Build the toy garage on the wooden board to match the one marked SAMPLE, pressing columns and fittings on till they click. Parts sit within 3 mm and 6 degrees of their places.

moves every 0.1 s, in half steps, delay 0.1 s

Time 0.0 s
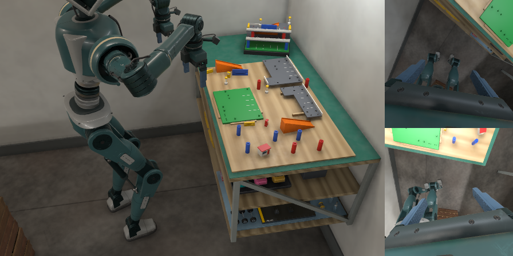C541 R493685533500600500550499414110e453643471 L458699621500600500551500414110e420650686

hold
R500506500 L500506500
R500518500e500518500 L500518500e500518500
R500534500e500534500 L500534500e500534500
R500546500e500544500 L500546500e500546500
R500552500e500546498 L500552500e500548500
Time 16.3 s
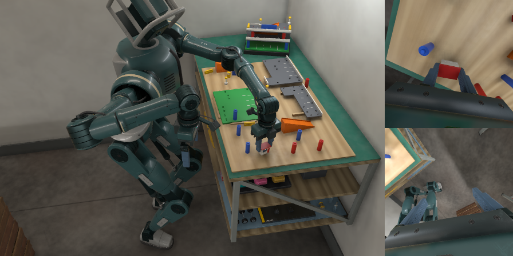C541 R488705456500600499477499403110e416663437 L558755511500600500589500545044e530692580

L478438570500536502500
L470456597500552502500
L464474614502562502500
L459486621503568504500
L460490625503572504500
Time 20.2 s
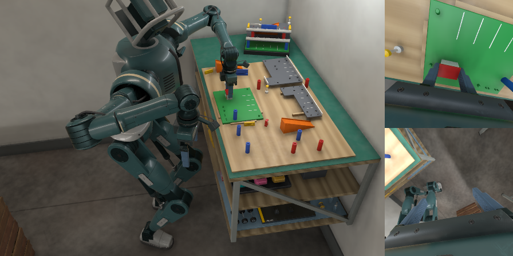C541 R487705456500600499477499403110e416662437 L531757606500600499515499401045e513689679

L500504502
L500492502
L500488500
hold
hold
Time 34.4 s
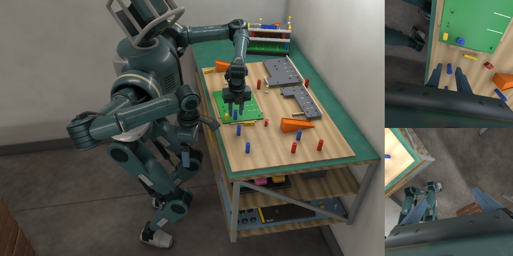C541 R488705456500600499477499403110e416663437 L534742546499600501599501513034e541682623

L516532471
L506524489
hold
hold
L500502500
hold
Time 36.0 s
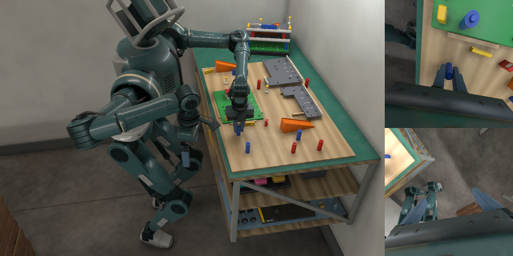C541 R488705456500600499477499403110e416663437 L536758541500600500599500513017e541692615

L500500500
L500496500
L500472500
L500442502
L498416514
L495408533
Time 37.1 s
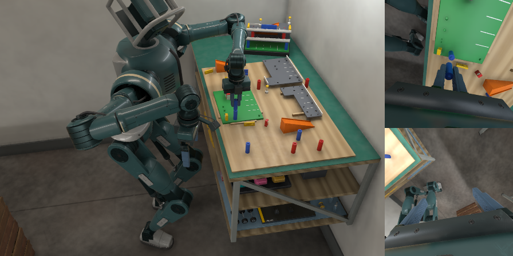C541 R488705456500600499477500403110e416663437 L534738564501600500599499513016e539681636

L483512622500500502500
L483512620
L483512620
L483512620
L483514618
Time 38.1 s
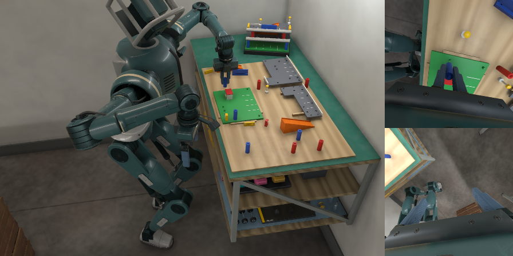C541 R488705456500600499477499403110e416663437 L527749618500600500599500514016e500687688

L500516500
hold
L500500500
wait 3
L502502500
L504506499
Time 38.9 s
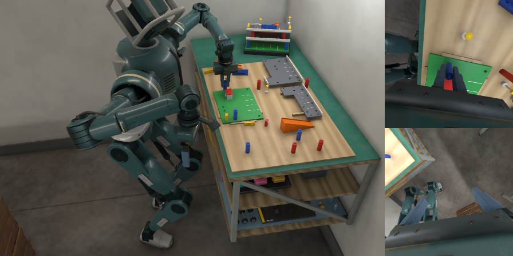C541 R488705456500600499477499403110e416663437 L527753618500600500599500514016e500688688

L504510499
L502514500
L500516500
L500516500
L500510500
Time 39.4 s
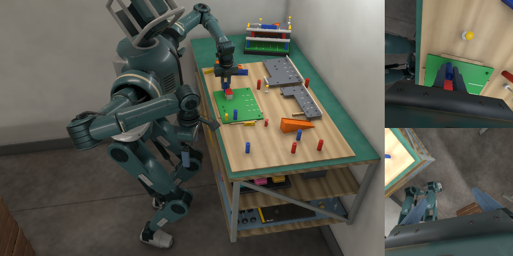C541 R488705456500600499477499403110e416663437 L528756618500600500599500514016e500689687

L500508500
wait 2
L500512500
L498518500
L498520500
L498520500
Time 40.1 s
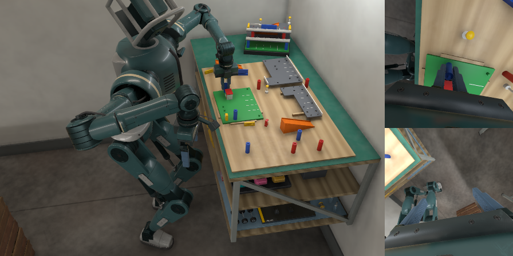C541 R488705455500600499477500403110e416663437 L528756618501600500599499514016e501689687

hold
L498518500
L498506500
L498496500
L498492500
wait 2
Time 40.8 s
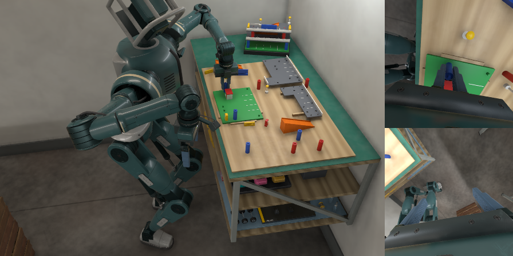C541 R488705456500600499477499403110e416663437 L528756618500600500599500514016e501689687

hold
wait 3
L500502500e500492502
L500504500498500500513
L500504500
hold
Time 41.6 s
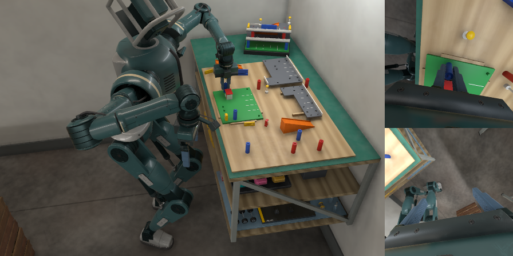C541 R488705456500600499477499403110e416663437 L528756618500600500599500514021e501688687

hold
L500494500
L500470500
L501444506500506500500
L499434536500530500500
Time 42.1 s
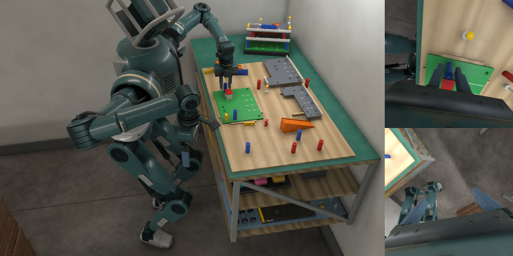C541 R488705456500600499477499403110e416663437 L528754618500600499599500514029e500688687

L498442571500556500500
L495466592500574500500
L494490598500582500526
L496502598500584500500
L496504596500584500500
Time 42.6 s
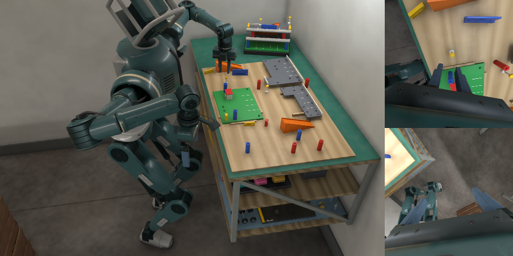C541 R488705456500600499477499403110e416663437 L527742636500600499593500464029e480687695

L496504596502584500500e426510503
L496504598502584500500e432512502
L494506598500582500500e437506499
L493510594500572500500e451504495
L496520573502552500500
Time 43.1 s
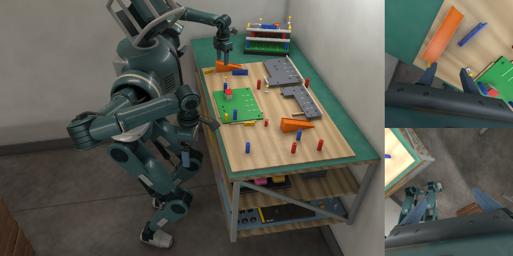C541 R488705456500600499477499403110e416663437 L527743662500600499543499410055e460689697

L498528545502532500500
L499522520
L499508506502504500500
hold
hold
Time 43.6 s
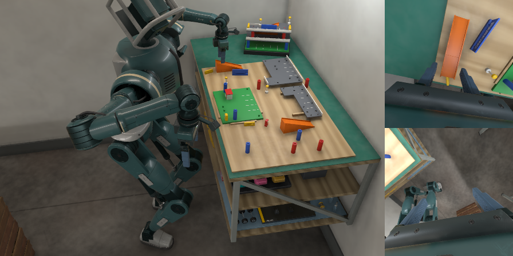C541 R488705456500600499477499403110e416663437 L526748673500600500517500401055e455689696

hold
L504528497500502500500
L505554495498506500500
L504558497
L502544498500502500460
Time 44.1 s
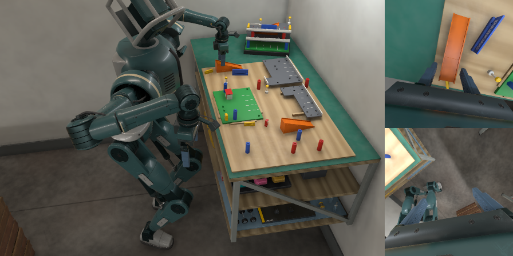C541 R488705456500600499477499403110e416663437 L527754673500600500515500401055e456688696

L500524500502500500460
L500508500500500500460
L500500500500500500460
L500500500500500500490
L500500500500500500490
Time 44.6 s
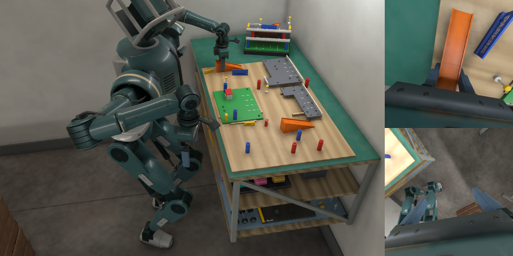C541 R488705456500600499477499403110e416663437 L527760672500600500514500401039e458688697

L500496500500500500490
L500470500e492506499
L503444492500496500500e492512499
L508432460500482500500
L514436427500466500500
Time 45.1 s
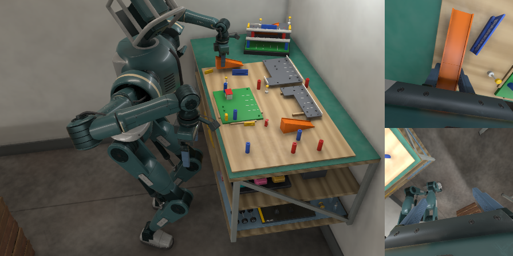C541 R488705456500600499477499403110e416663437 L527752671500600500517500401039e457689697

L520454400500452500500
L522472388500446500500
L521480382498442500500
L521482382498438500500
L519484382500434500500
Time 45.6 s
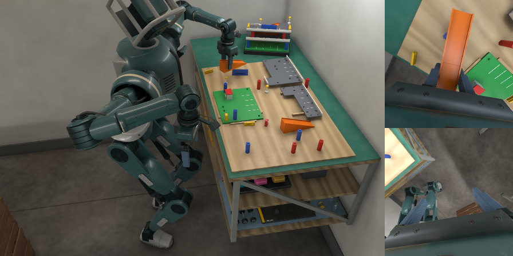C541 R488705456500600499477499403110e416663437 L532742643500600500559500419039e475688696

L517484382500434500500
L509484379498434500500e612482451
L499484381498434500500e607478444
L485482383500436498500e602480435
L473484383500438500500e598480423
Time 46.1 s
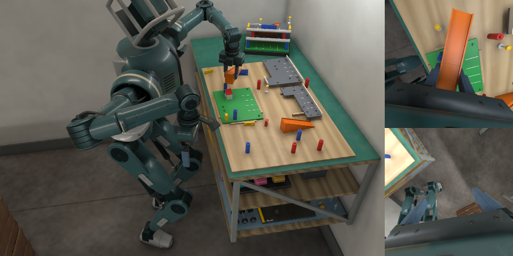C541 R488705456500600499477499403110e416662437 L533738612499600500594500467039e506683684

L465494386500442500500e593482414
L462508394498448500500e580488410
L472542421498460500500
L484572456500474500500
L493576483
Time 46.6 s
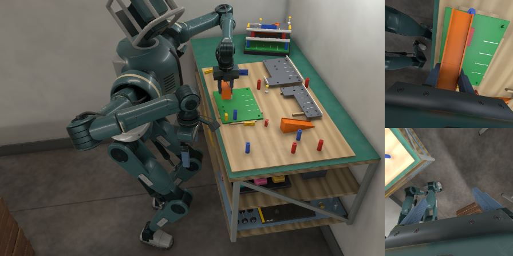C541 R488705455500600499477499403110e416663437 L525742586499600500599501511039e528681662

L497560496498496498500
L500536500
L500516502
hold
L500502500
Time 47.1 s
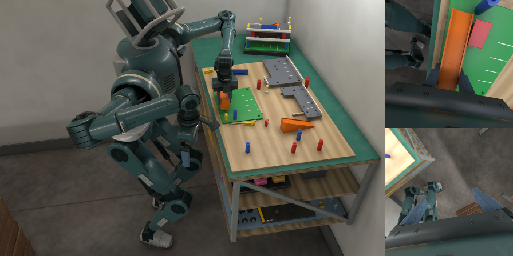C541 R488705456500600499477499403110e416663437 L524753585500600499599500514039e530688659

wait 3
L498502500
L494504499
L494510499
L498516498
L500518500
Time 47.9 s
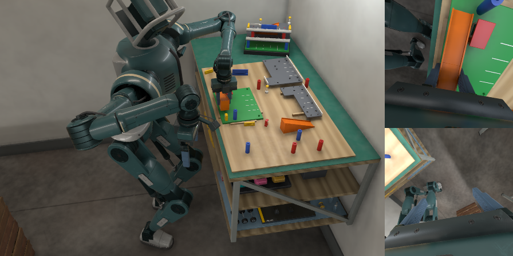C541 R488705456500600499477499403110e416663437 L523754584500600499599500514039e530688659

L500516500
L500510500
L500504500
hold
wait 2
L500502500500500502513
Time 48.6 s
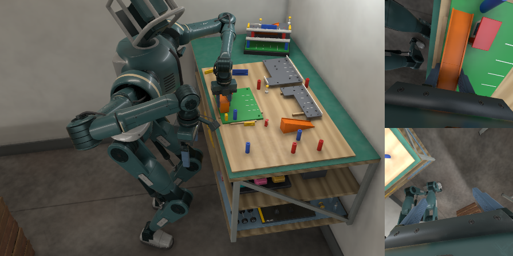C541 R488705456500600499477499403110e416663437 L523757584500600499599500514039e530690659

hold
hold
hold
L500494500
L500470500
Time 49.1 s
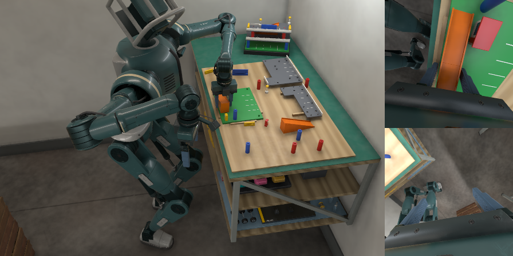C541 R488705456500600499477499403110e416663437 L523757584499600499599501514052e530690659

Re500500500 L504440497e500464502
L515416492500506498500e501450496
L532412481500512500500
L559446463502522500500
L585488445502532500476
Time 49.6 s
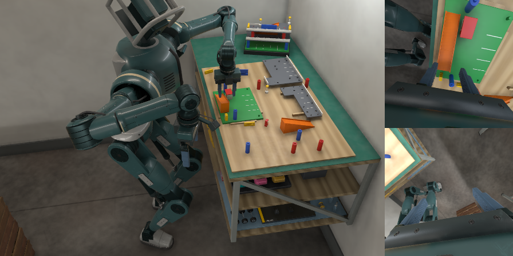C541 R488705456500600499477499403110e416662437 L528740581500600499600500508052e531681658

L598514437500538500500
L600526439500538500500
L600530439502540498500
L598532439502538498500
L593532444500534498500
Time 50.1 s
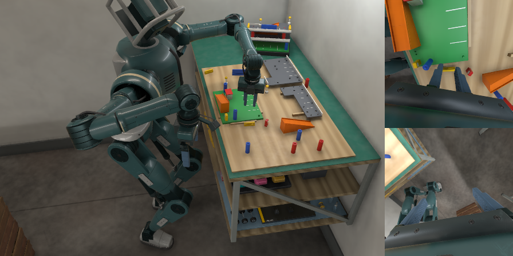C541 R488705456500600499477499403110e416662437 L553744564499600500596501473028e538683640

L584532451500528498500
L560534465500520498500
L535536479500512498500
L517526491
L506512497
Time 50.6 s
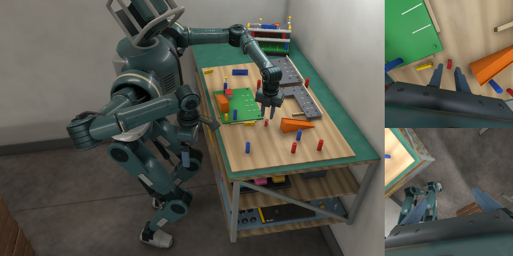C541 R488705456500600499477499403110e416662437 L569752554499600500589501455028e541689624

L502502500
hold
hold
L500520500
L498538498500500498500
L498540498
